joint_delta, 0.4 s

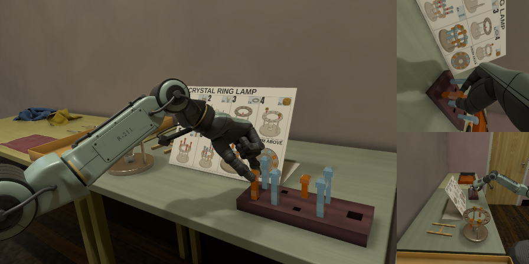R joints 2 24 91 -17 -67 -32, 756 -104 99, 17 -58 -80, 96 28 0, 5, tips 20 39 148, 22 73 150, 8 52 78, -14 49 70. Torso joints 630. Base. Camera 297 -530 397, 56 77 -29, 79 -61 -9

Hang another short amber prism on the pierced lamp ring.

R493511577564431415495t501509498i501491498m500501498r500503497 B500500500
